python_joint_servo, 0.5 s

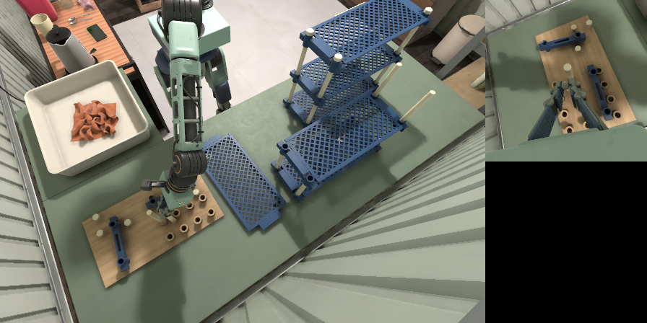R joints 18 62 -13 62 -23 49 87, 606 -401 954, -4 -50 -86, -100 9 0, 15. Torso joints 445. Base. Camera 887 -286 1738, -34 23 -91, 53 84 1
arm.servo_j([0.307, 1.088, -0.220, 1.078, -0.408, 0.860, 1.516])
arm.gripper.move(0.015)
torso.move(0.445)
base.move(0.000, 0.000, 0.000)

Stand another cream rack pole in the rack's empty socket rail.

arm.servo_j([0.286, 0.998, -0.217, 1.101, -0.400, 0.918, 1.477])
arm.gripper.move(0.000)
